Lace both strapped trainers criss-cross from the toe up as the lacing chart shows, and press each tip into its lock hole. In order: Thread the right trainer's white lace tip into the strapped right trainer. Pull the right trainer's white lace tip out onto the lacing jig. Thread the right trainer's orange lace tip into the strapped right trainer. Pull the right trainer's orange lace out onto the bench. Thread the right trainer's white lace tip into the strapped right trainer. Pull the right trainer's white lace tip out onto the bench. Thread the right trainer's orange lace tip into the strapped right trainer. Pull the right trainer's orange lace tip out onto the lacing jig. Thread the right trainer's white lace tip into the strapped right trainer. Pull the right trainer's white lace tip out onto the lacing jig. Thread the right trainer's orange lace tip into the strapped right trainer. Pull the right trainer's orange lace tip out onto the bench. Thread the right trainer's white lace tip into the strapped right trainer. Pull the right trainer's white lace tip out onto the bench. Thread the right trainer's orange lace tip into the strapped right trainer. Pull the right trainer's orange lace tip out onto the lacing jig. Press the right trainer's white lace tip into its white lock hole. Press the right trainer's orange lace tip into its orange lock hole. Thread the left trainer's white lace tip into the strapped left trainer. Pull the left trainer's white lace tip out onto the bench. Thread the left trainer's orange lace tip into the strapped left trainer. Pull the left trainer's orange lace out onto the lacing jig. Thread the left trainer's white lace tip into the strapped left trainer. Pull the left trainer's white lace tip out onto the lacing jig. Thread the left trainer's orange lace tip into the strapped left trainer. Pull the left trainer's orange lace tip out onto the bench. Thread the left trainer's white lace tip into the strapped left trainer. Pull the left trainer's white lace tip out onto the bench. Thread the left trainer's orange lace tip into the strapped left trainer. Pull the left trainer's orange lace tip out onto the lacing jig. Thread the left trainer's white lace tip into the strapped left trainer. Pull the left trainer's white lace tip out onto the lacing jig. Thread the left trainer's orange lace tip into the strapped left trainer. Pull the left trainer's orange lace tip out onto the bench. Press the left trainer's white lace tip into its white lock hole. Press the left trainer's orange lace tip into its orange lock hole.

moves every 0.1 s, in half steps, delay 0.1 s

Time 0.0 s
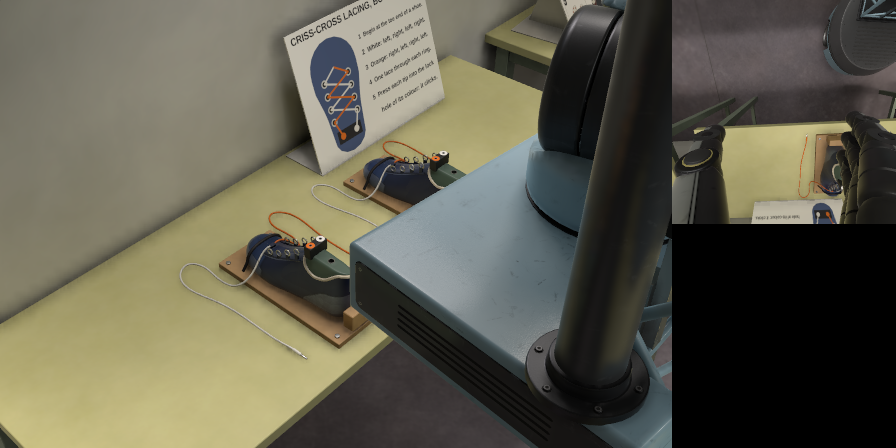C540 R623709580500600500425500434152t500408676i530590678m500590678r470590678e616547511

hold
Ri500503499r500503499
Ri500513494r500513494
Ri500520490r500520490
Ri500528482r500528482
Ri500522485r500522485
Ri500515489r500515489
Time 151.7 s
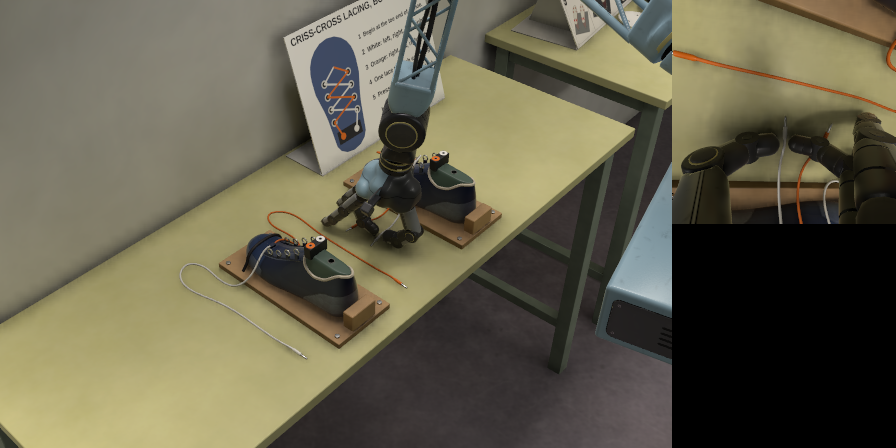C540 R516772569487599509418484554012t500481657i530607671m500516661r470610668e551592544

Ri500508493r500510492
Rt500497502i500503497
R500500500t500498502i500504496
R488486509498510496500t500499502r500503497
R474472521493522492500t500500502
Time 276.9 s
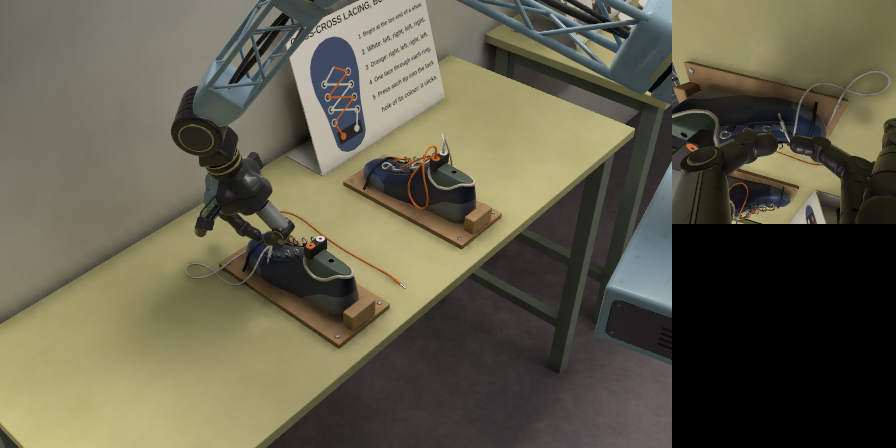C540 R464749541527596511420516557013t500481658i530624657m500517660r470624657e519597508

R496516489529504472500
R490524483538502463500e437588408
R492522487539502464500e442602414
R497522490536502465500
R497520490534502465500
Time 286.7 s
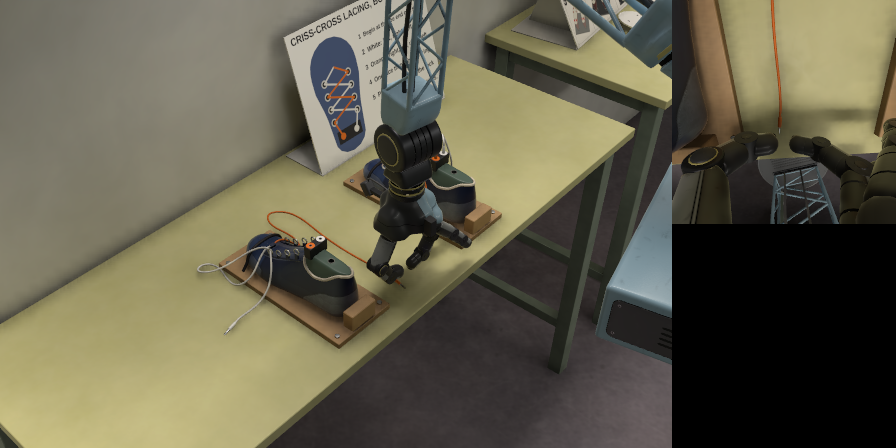C540 R526764536501600501575499566013t500481658i530624657m500517660r470625657e536581522

hold
R488516506
R476532515
R476536515
R484530511
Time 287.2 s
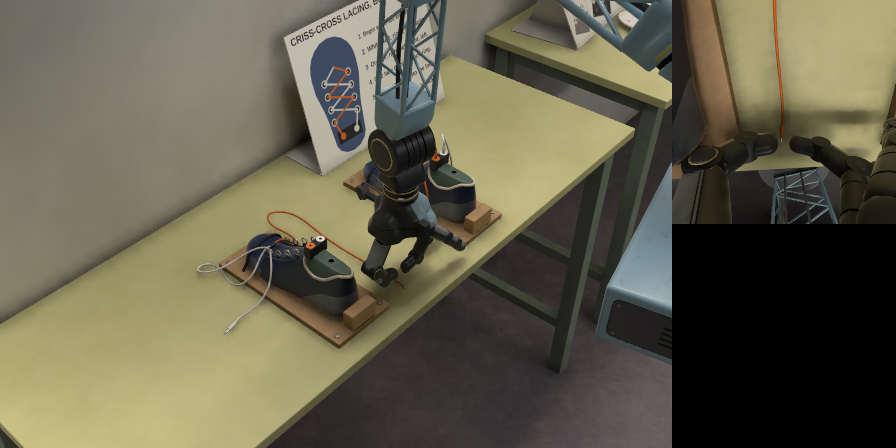C540 R523769538501600501575499566013t500481658i530624657m500517660r470625657e535584522

R494522505
R499520502
hold
R502506501
Rt500499500m500498499r500499501
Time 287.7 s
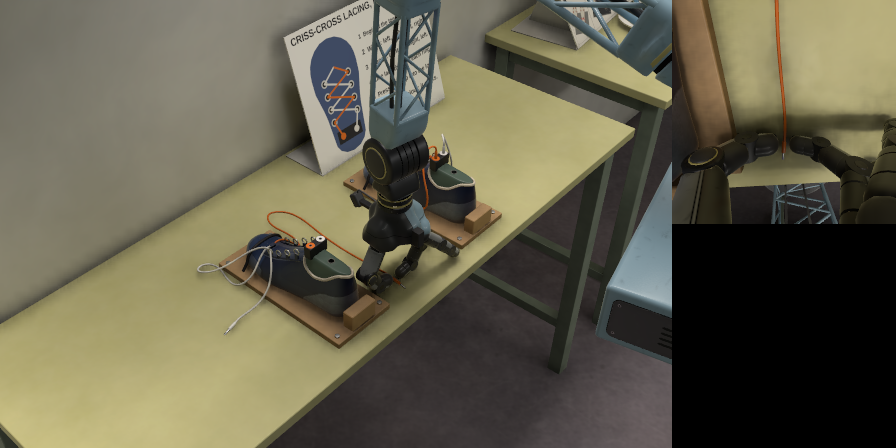C540 R521773539501600501575499566012t500481657i530624657m500516660r470625657e533589524

Rt500501499i500495504m500495498r500495504
Rt500504498i500493506m500491496r500493506
Rt500509496i500492506m500484492r500493506
Rt500515493i500492506m500478486r500492506
Rt500514493i500492506m500481488r500492506
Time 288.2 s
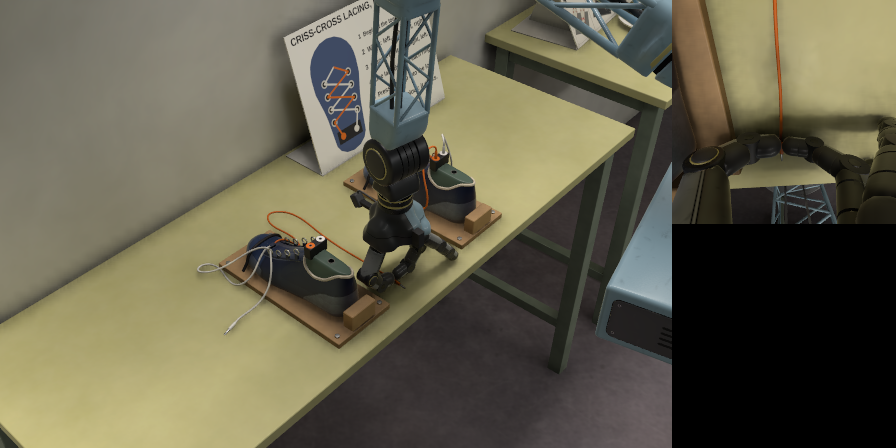C540 R521773539501600501575498566000t500485655i530619661m500507656r470620661e533590524

Rt500514493i500492506m500480488r500492506
Rt500515492i500492506r500492506
R498504499499500502500m500478486
Rt500516491i500492505r500492506
R497502498i500492505m500477485
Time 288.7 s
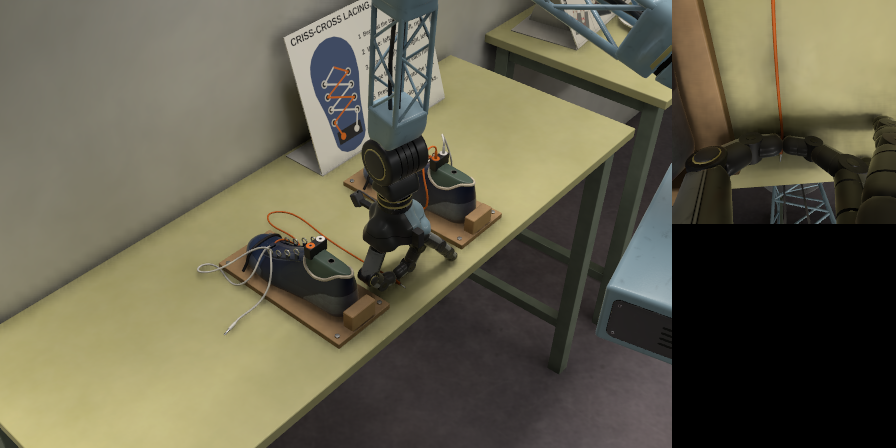C540 R522773539502600502575497566000t500486656i530616664m500508658r470616664e531590522

R493484502498496503500
R487464508498494506500t500517490i500492505m500476484r500492505
R478442519498488509500i500492505m500476483r500492505
R472432527498482509500i500492505m500475483r500493504
R458430536497474510500t500518488i500492505m500475482r500493504
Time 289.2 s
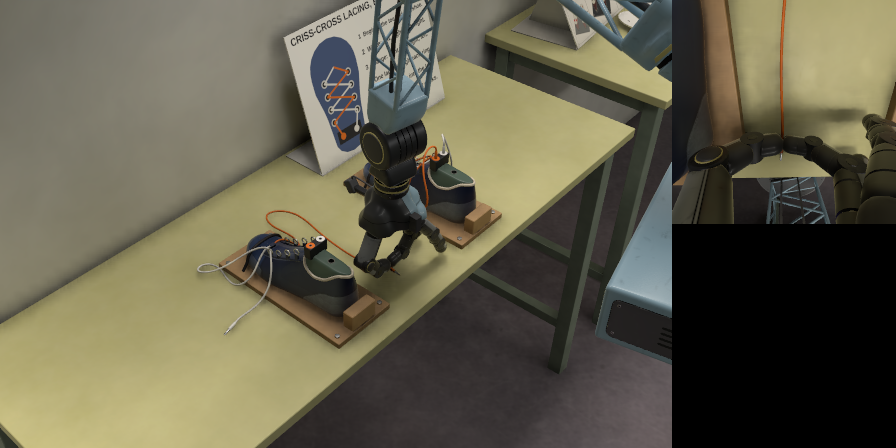C540 R518764542498600502571500571000t500487658i530606670m500508659r470607671e535584522

R443436542496464512500i500492504r500494503e564460541
R431448548495454514500i500492504m500474481r500495502
R425460554494448515500r500496502
R416468552492442517500r500496502
R413472552491440516500r500496502
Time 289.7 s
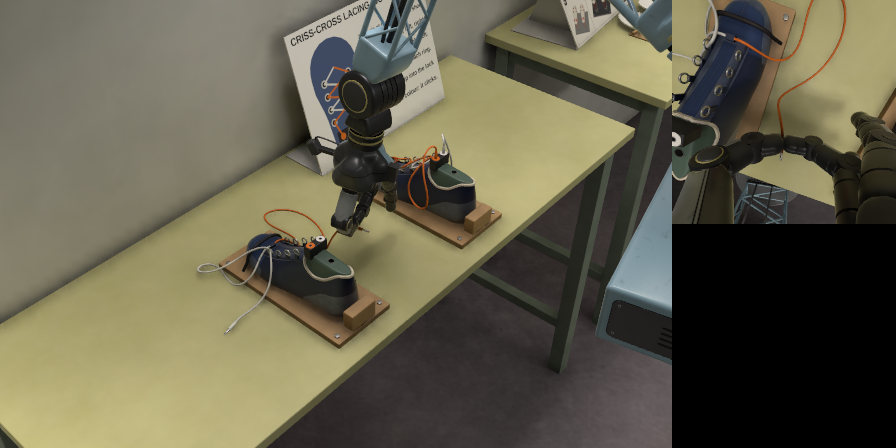C540 R502750553488599496539509592000t500488658i530595676m500508660r470598675e550575532

R412474544489442514500
R412480531488444513500
R411486506489448512500
R412490484490454510500
R412496457492462507500
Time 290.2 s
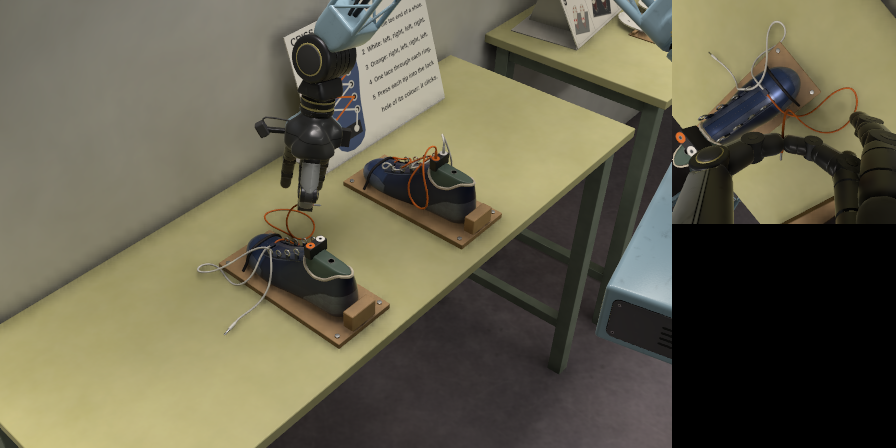C540 R479744560484597480488519598000t500488658i530594676m500508660r470595676e559587548

R416500442494466505500
R420504430492470504500
R427506428493472502500e458544486
R439508434495476504500
R454510448496478502500
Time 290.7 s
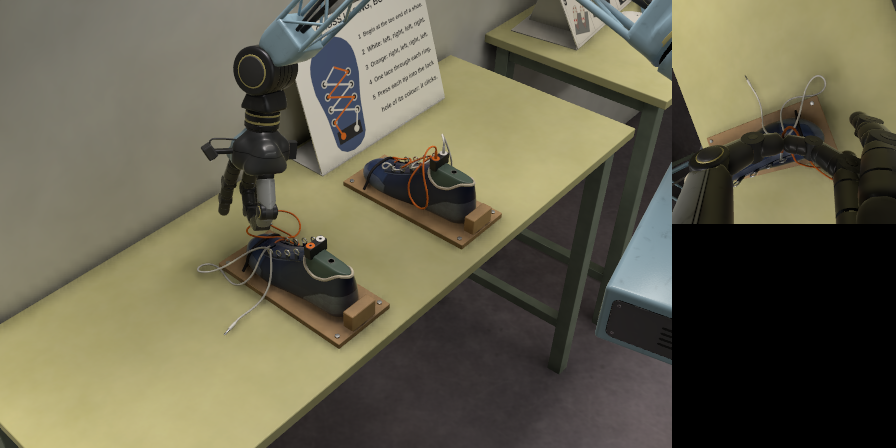C540 R458745544489595470460524589000t500488658i530594676m500508660r470595676e549599546

R479512472496484502500
R498514489496488502500
R517514508498492503500
R528516513
R523512510
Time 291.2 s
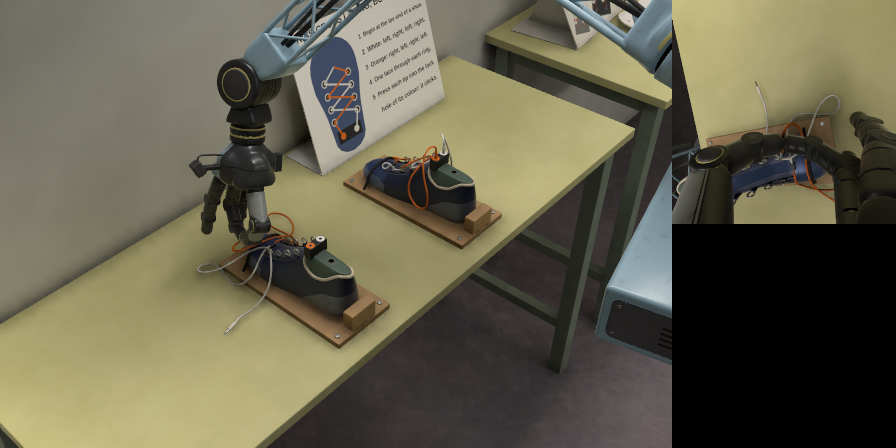C540 R456748540491594466449525582000t500488658i530594676m500508660r470595676e546605546

R509504504500500500500
hold
R500500500
R503502502
R514506511
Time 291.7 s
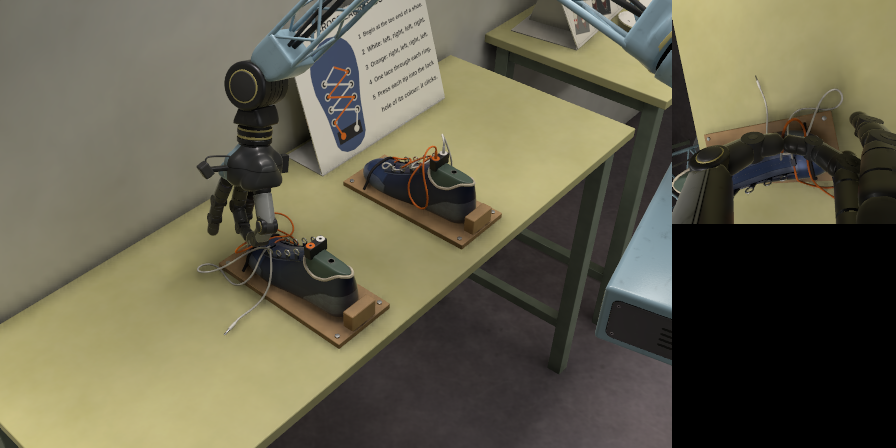C540 R458749541491594466449525582000t500488658i530594676m500508660r470595676e547606547

R525510516
R530512520
R525514516
R516516512
R508516506
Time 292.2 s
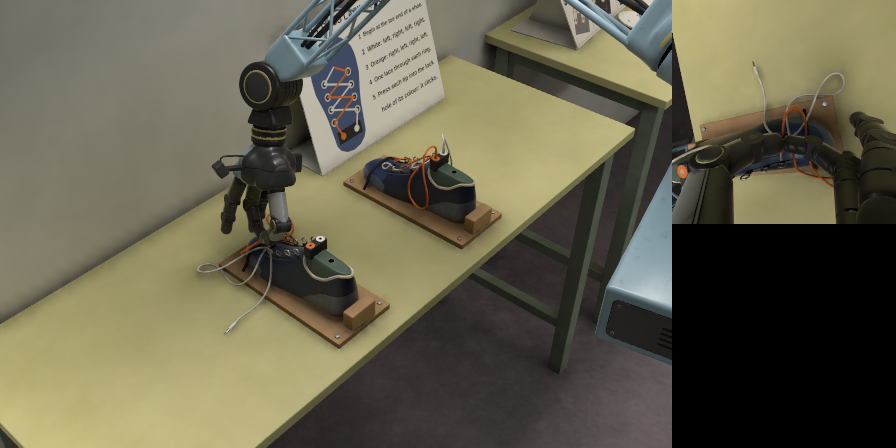C540 R464752545491594466449525582000t500488658i530594676m500508660r470595676e550606550

R503508502
hold
hold
hold
R506502502
R514502505
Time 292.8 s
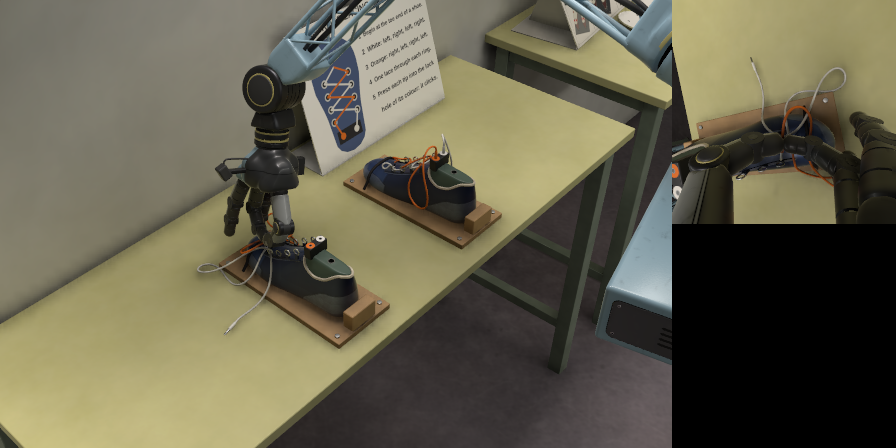C540 R465754545491594466449525582000t500488658i530594676m500508660r470595676e551607551

R517504508
R516504509
R516504509
R516502509
hold
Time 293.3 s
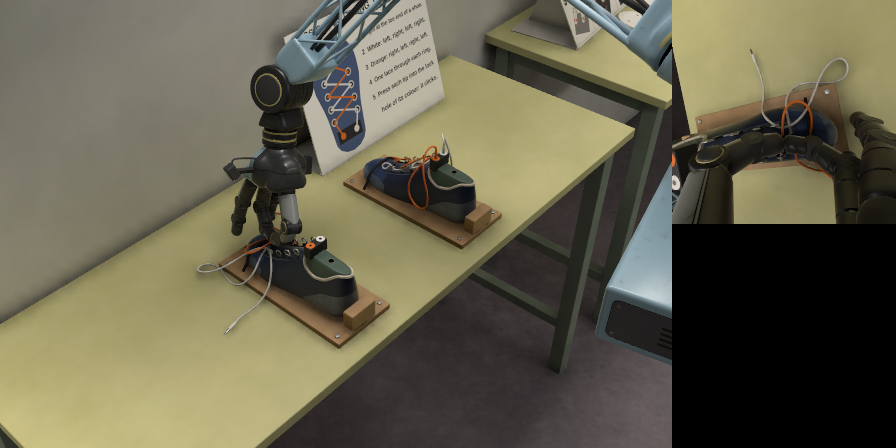C540 R468755547491594466449525582000t500488658i530594676m500508660r470595676e553607552

R503500502
R500500500
hold
Ri500501500m500474481
Rt500512491i500508496m500481487r500507496
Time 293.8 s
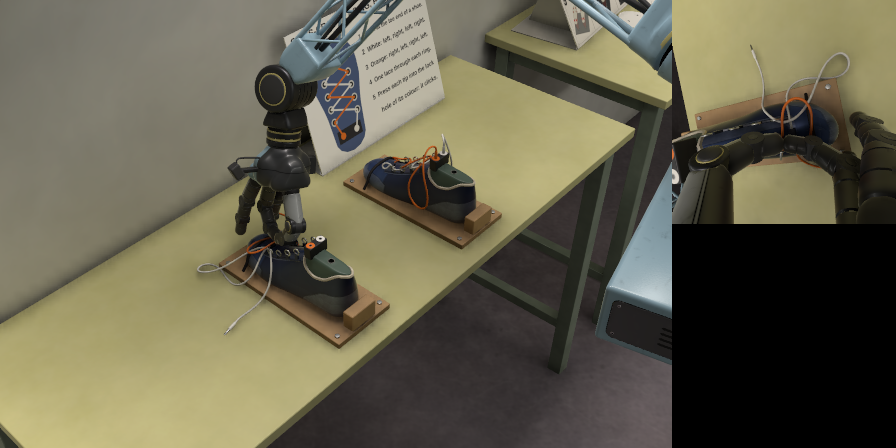C540 R470755548491594466449525582000t500488658i530594676m500508660r470595676e553607553

Rt500502497i500519490m500496496r500517491
Rt500494500i500522486m500508499r500528482
Rt500493500i500517489m500510500
Rt500492500i500508493m500510501r500514489
Rt500496500i500507494m500505501
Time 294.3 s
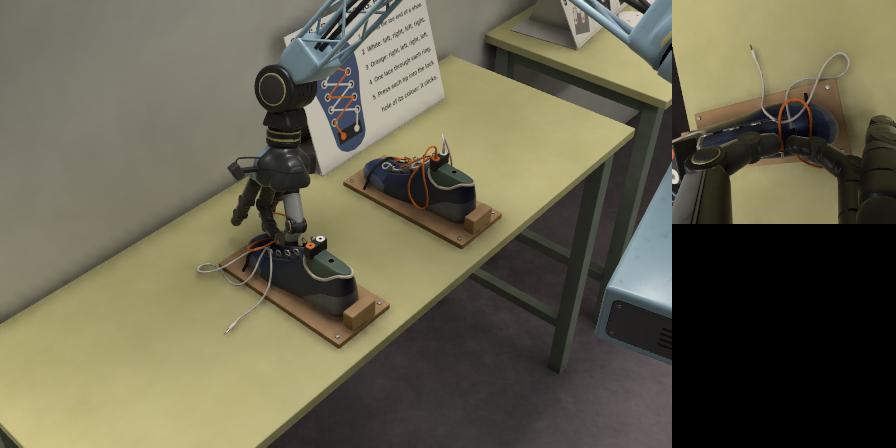C540 R470755548491594466449525582008t500483658i530615665m500514659r470621660e553607553

Rt500499500i500505496m500501500
hold
Ri500505496
R500498500i500505496
R500494503i500504496
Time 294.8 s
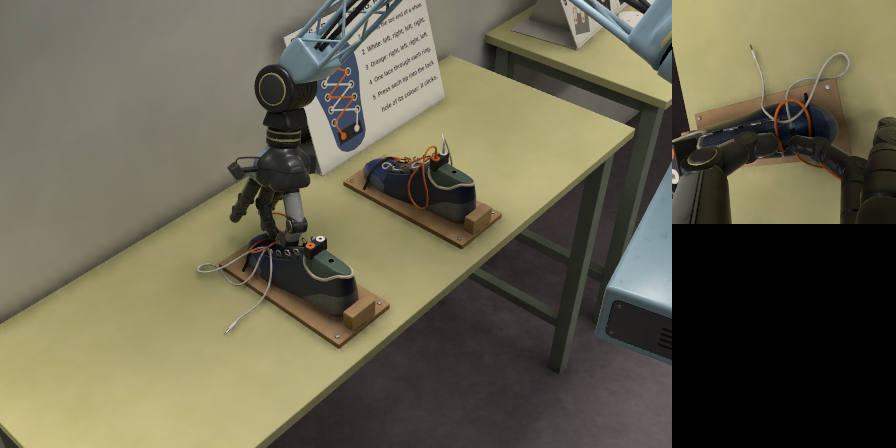C540 R470755548491594466449525582013t500481658i530621660m500517660r470624658e553607553

R502486504
R507480510502496501500i500504497
R515476514505492504500i500503497
R527478520510484507500i500504496
R533482522513478510500i500502498
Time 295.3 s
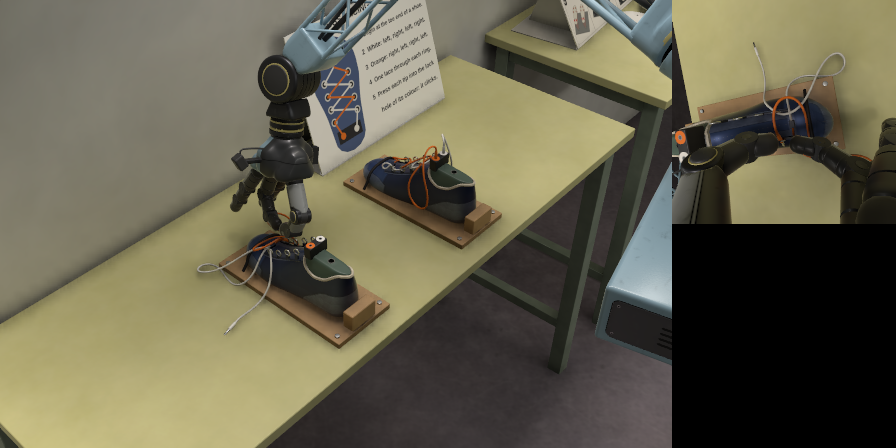C540 R472751550491594468445522581013t500481658i530623658m500517660r470624658e555603553

R525490516508482506500i500501499
hold
hold
hold
hold
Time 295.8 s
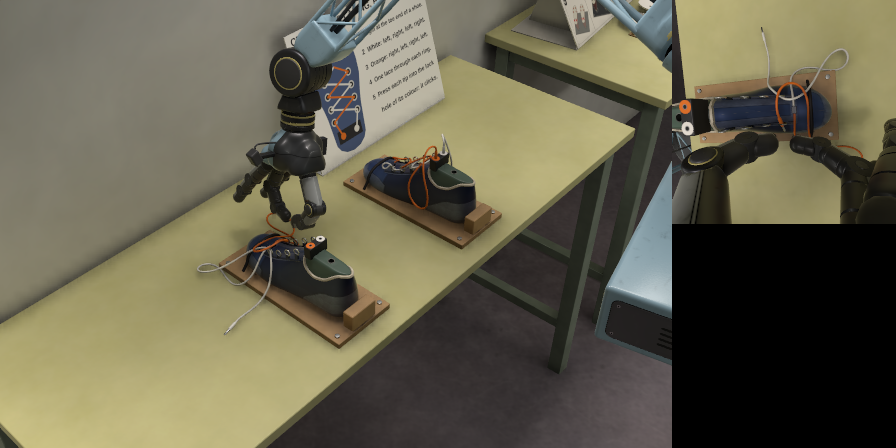C540 R476749553490595471437516576013t500481658i530625657m500517660r470624658e559599554

R503510500488492516500e536528535
R503522500476484532500e572564567
R506530505468482539500e590596580
R503526502468482536500e583606570
R498524496474486528500e557594548
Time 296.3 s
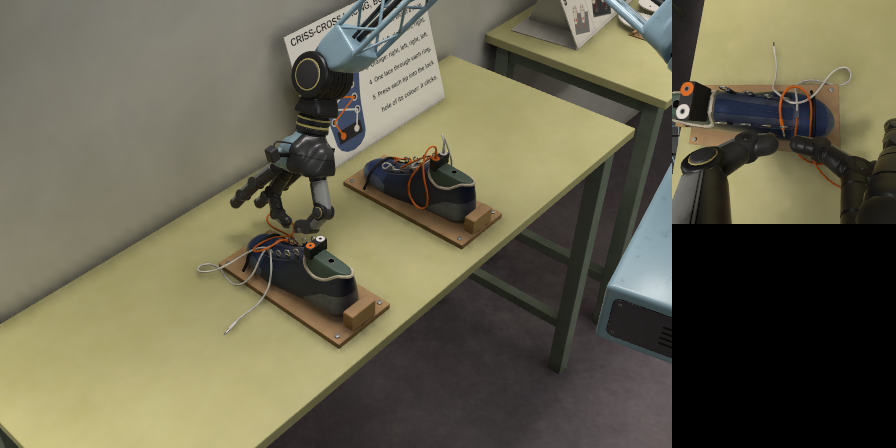C540 R476753553476586455426514566013t500481658i530625657m500517660r470624658e570609564

R495520494481492518500
R494518491
R494516491495500504500
R497510490499500502500
hold
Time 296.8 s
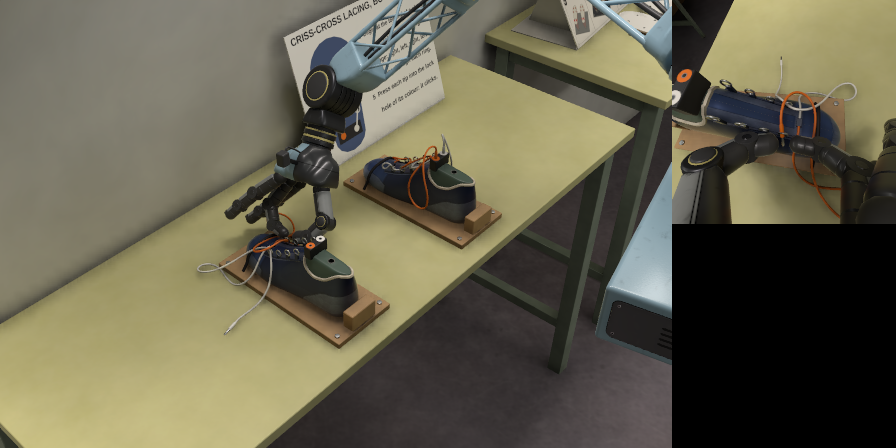C540 R475758550471577444421513559013t500481658i530625657m500517660r470624658e577625570

R500500500
hold
Rt500502500m500498500
R498500499t500505500m500495500
R498500496
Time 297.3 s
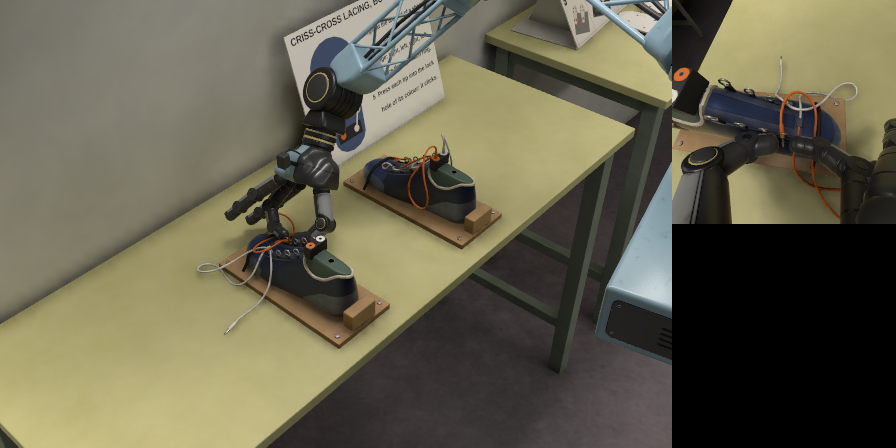C540 R475758550470577444421512560011t500482658i530625657m500516660r470624658e577625570

Rt500504500m500495500
Rt500499500m500495500
R498502499
Rm500495500
R503504502m500495500
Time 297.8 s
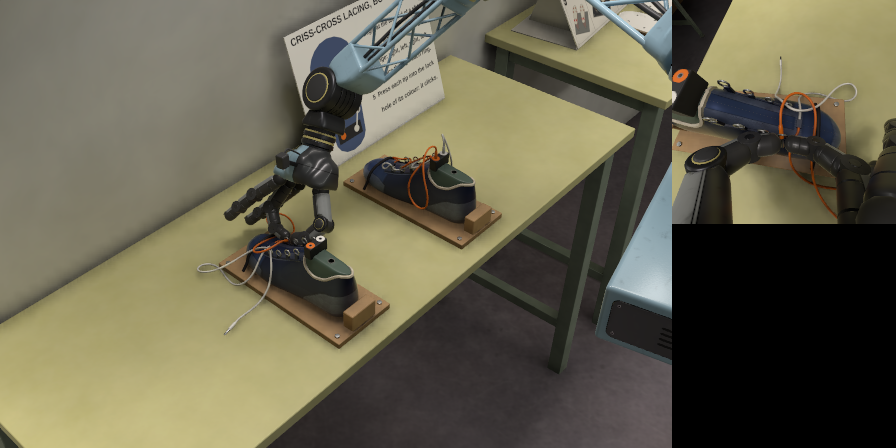C540 R474758550470578444421512560004t500484658i530625657m500511660r470624658e577625570

R508506506m500498500
R510508510t500507496i500497503m500490494r500499501
R512510511t500511495i500494505m500486491r500497502
Rt500507496i500496504m500491493r500498501
R503502502t500499500i500500499m500503500r500501499
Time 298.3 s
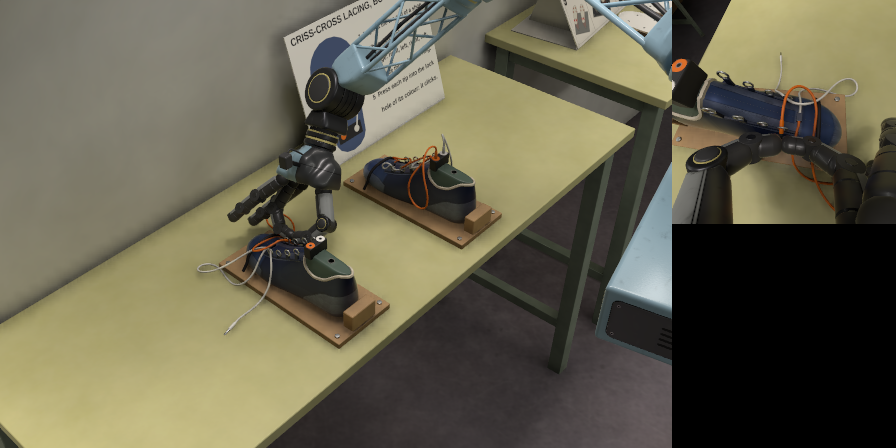C540 R476760552470577444421512560000t500487657i530621660m500506658r470622660e578626571

Rt500495501i500504497m500510501r500504497
Ri500503497m500510502
Ri500505496
hold
hold
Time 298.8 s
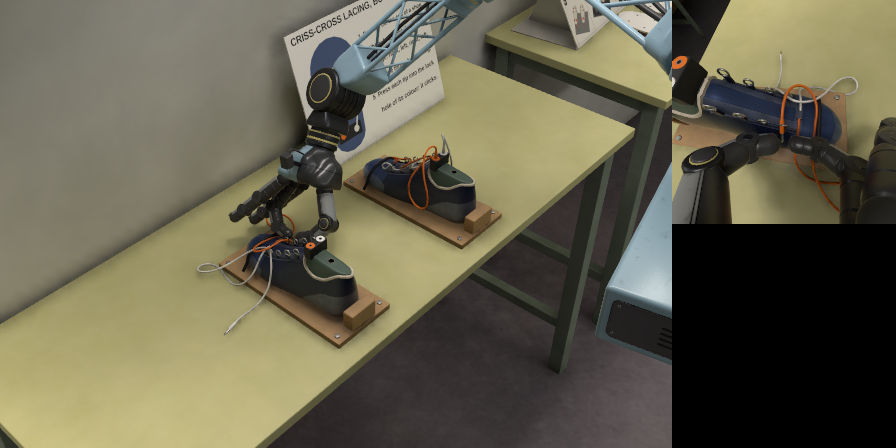C540 R476760552470578444421512560010t500483657i530623659m500516660r470625657e578627571

Ri500501499
Rt500499500
hold
hold
R500488500490506510500
R500476500481510518500
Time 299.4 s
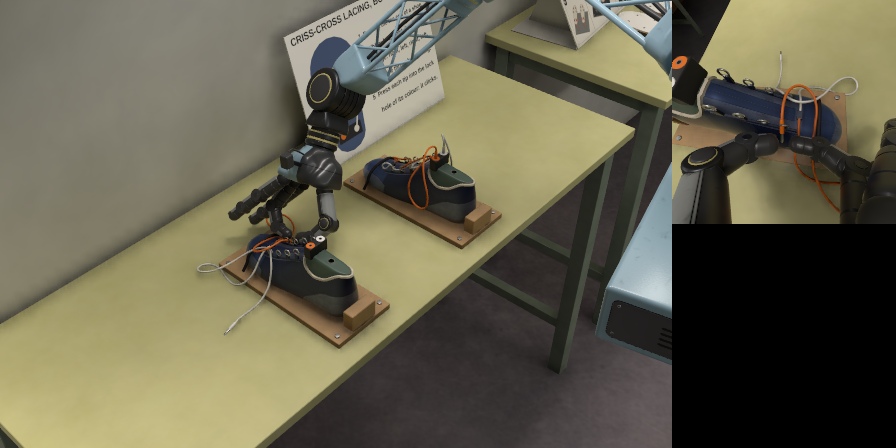C540 R476759552470577444421512560011t500482657i530625657m500516660r470624657e578627571

R502482501482510517500
R496494495490506510500
R492506487
R493508490
R498506493
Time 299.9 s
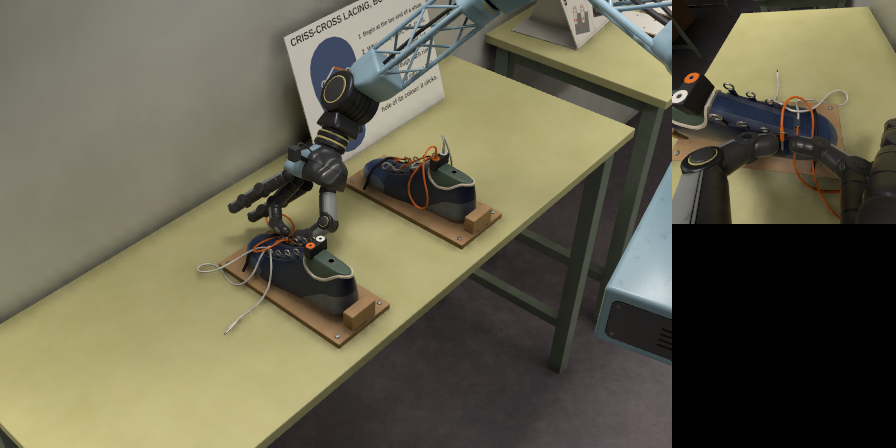C540 R475757550459568439423511563012t500482657i530625657m500516660r470624657e588633575

hold
hold
R500500500
Rt500501500m500498500
Rt500505500m500495500
R498500499
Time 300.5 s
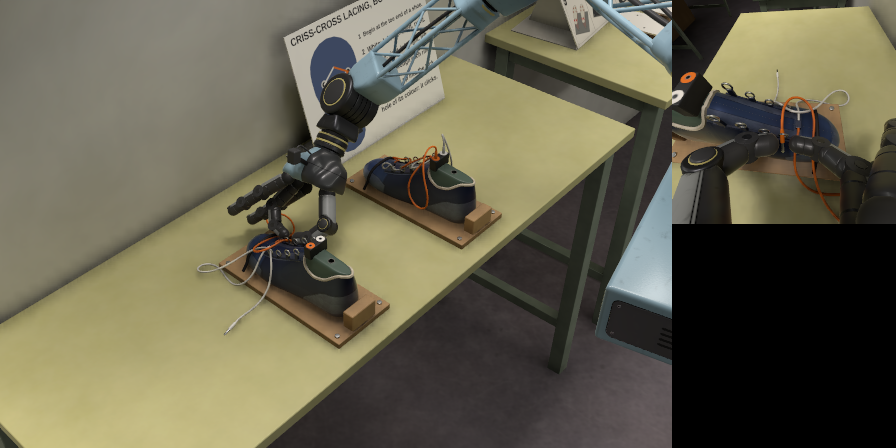C540 R475758550459568439423511563011t500482657i530625657m500516660r470624657e587634575

Rm500495500
Rt500499500m500498500
Rt500506496i500497502m500490494r500499501
Rt500513492i500494505m500480487r500495504
R503500502t500518489i500493506m500473481r500491507
R507500508i500492506r500492507
R512502514501502498500t500518488i500492506r500492506
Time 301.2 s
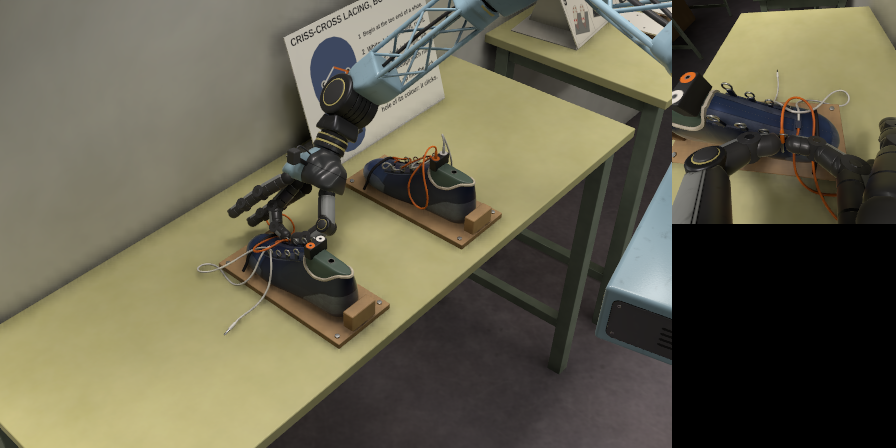C540 R475758550459568439423511563004t500484658i530620661m500512661r470619662e587634575

R517504520t500519488i500492506m500472480r500492506
R528504529506502495500i500492505m500471479r500492505
R540506540513502490500t500519487i500492505r500492505
R548502543525504484500t500518488i500492505m500473480r500493504e496430492
R540498527535504476500i500492505m500477484r500492504e464402475
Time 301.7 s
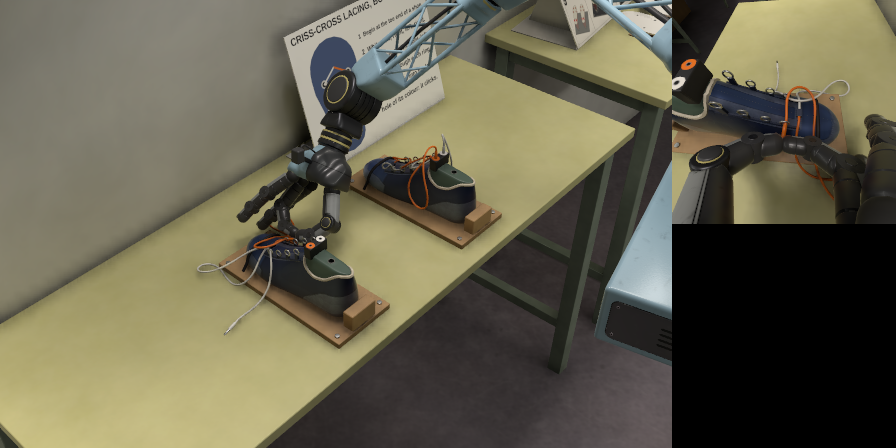C540 R479759555461572442424511564000t500489657i530608669m500505657r470608670e588630575

R541502518540508473500i500492505
R541502518534510478500i500494503r500494503
R526500512518506489500r500494503
R509500504
Ri500498501
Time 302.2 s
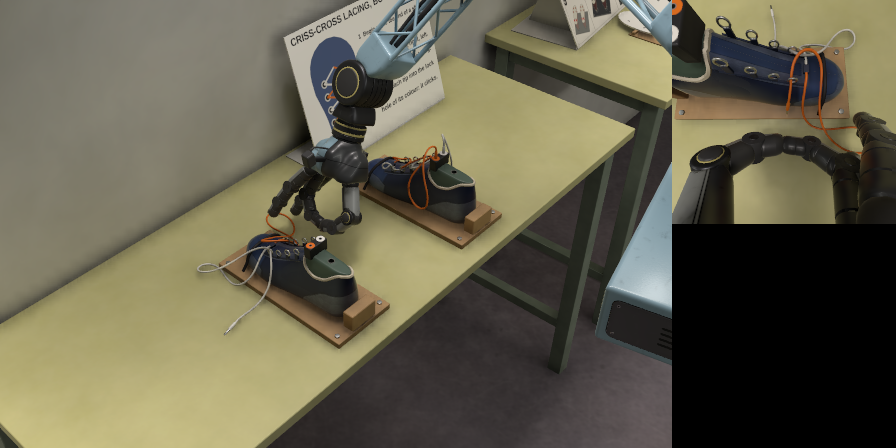C540 R489759561472590466430505571000t500489657i530598675m500505658r470598675e580608568

Rt500514491i500494502m500480487r500494502
Rt500510493i500491504m500485491r500491504
Rt500506496i500491504m500491495r500491504
Rt500502497i500491503m500497498r500491503
Rt500498499i500495502m500502501r500496501
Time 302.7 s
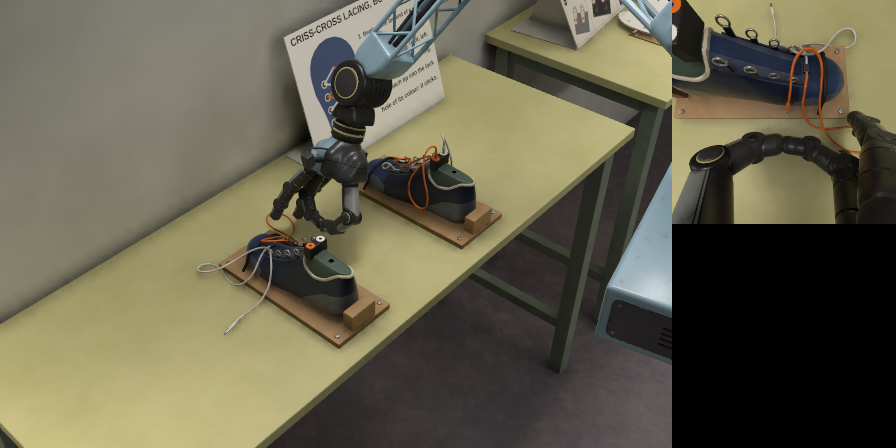C540 R489760561472590466430505571000t500488658i530590679m500506658r470588679e579608568

Ri500507497m500503501r500508496
Ri500516493r500517493
Ri500518491r500519491
Rt500505496i500516492m500492495r500516492
Rt500512493i500509495m500482488r500509495
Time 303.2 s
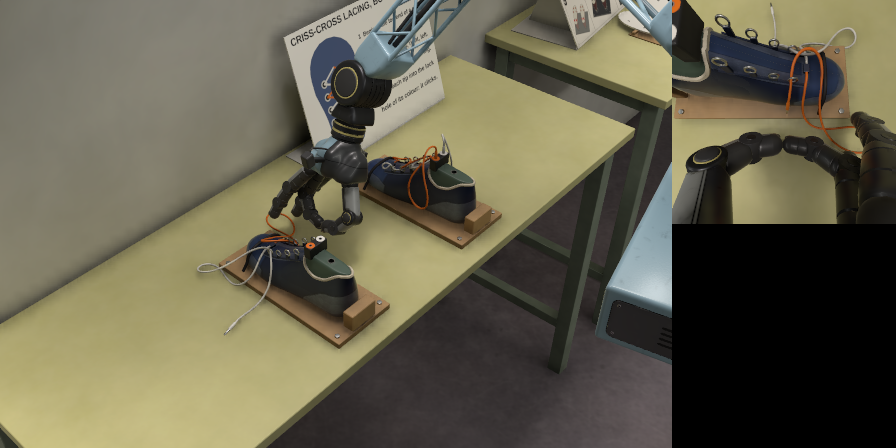C540 R489760561472590466430505571000t500486657i530598675m500509659r470598675e579608568

Rt500516490i500499500m500477483r500500501
Rt500511493i500492505m500483488r500492504
Rt500507496i500492504m500489493
R498500499t500503498i500492504m500493496r500493504
R489496492493496502500t500500498i500500499m500497497r500502499
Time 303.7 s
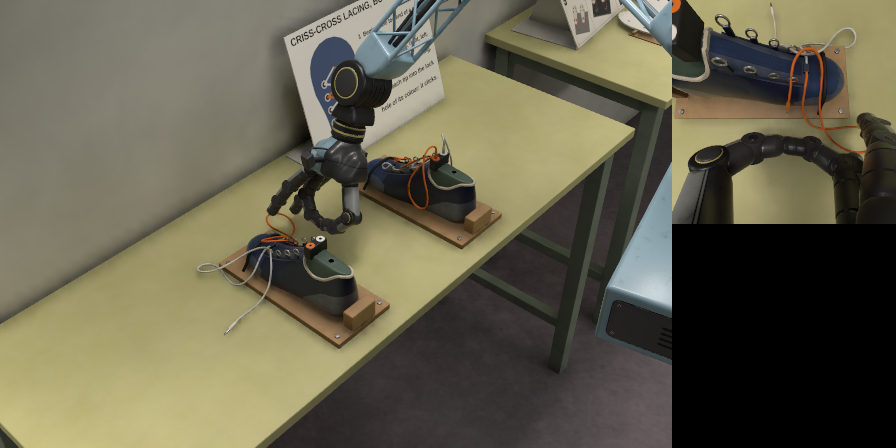C540 R489760561472590466430505571000t500489655i530600674m500506657r470600674e579608568

R473492482484492505500t500493501i500515491m500507501r500513492
R466490479480488507500t500488502i500522487m500515503r500516490
R461490478477488508500t500488503i500522486m500515504r500516489
R462490477477488508500t500493502i500515489m500510503r500513491
R467492478478490506500t500498501m500503501r500510493
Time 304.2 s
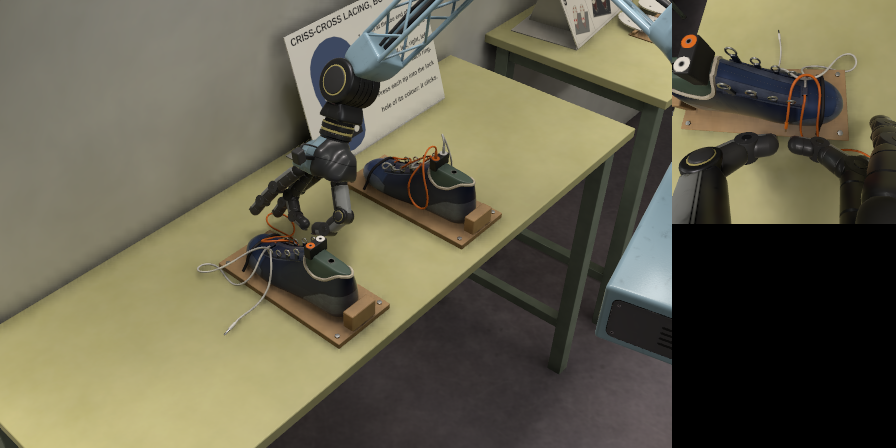C540 R482758556472584453425511565015t500479657i530617663m500517659r470613666e580617570

R474500481484494505500t500501500m500499500r500507495
R482508484492496504500t500502500m500498500r500505496
R488512486496498502500t500502500m500498500
R492512487m500498500
R497510490t500502500
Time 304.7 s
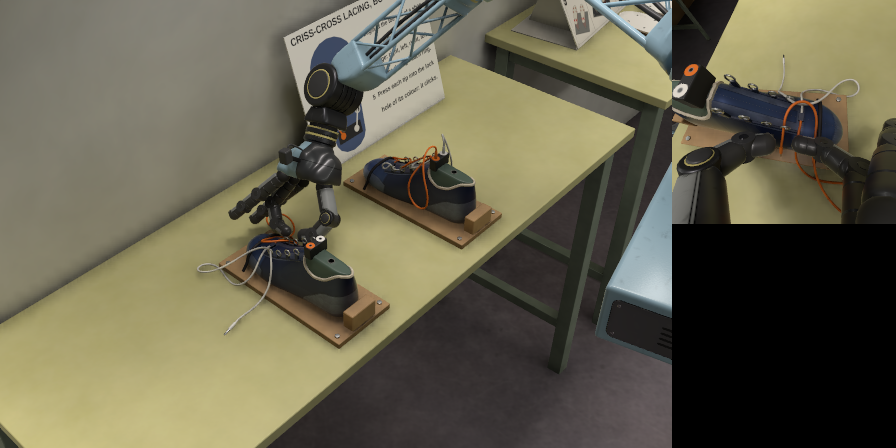C540 R476758551472576442420516558018t500478657i530624657m500519660r470624657e578627571

hold
Rm500498500
hold
Rt500499500m500499500
Rt500503500m500496500
Rt500504500
Rm500496501
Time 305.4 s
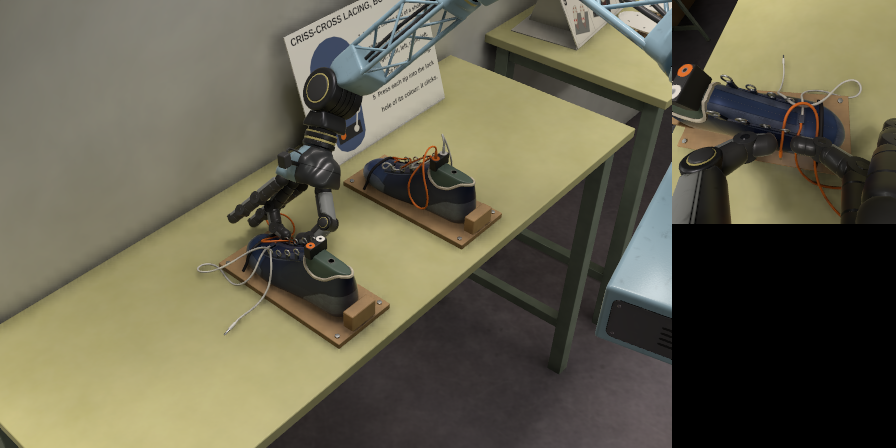C540 R476759551472576442421516559015t500480658i530624657m500518659r470625657e578628571

Rt500504500m500496501
Rt500504500m500496500
Rm500501500
Rt500504500
Rt500504500
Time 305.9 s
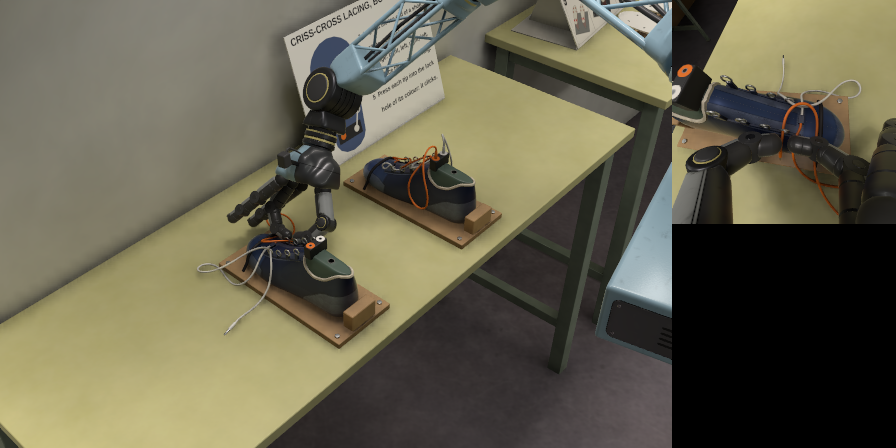C540 R476759551472576442421516559005t500486658i530624657m500514660r470625657e578628571

Rt500504500
Rt500504500
Rt500504500
Rt500504500
Rt500504500
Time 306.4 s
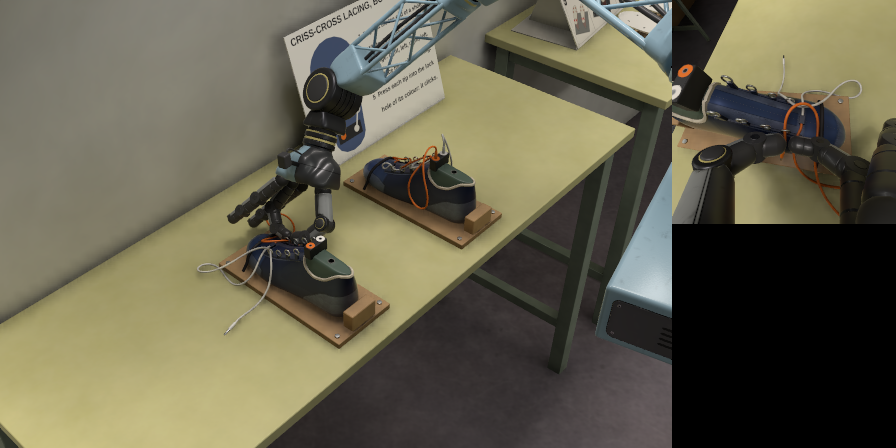C540 R476759551472576442421516559001t500491658i530624657m500515659r470625657e578628571

Rt500500499m500499500
Rt500506495i500498502m500488494r500496503
Rt500511491i500494505m500479488r500493506
Rt500514490i500490508m500475485r500493506
Rr500492506
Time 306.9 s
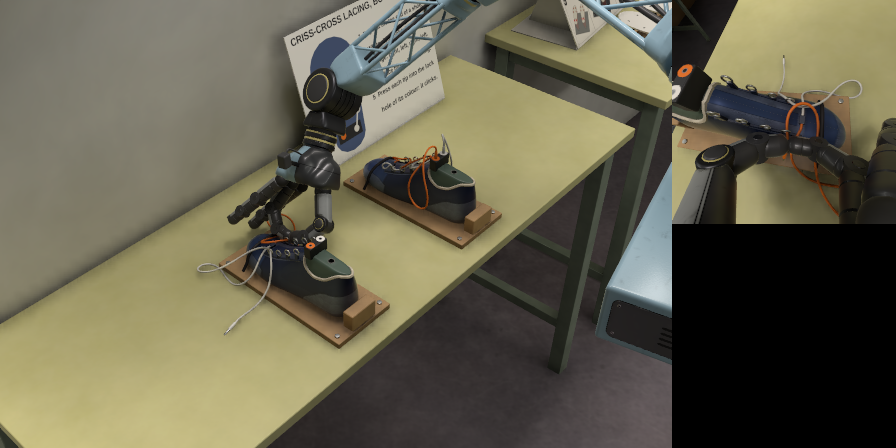C540 R476759550472576442421516559000t500494656i530622659m500513658r470621660e578628571

Rt500514490i500492506r500492506
Rt500515490i500492505m500476485r500492506
R501502498i500492505r500492505
Rt500515489i500492505r500492505
Ri500492505r500492505
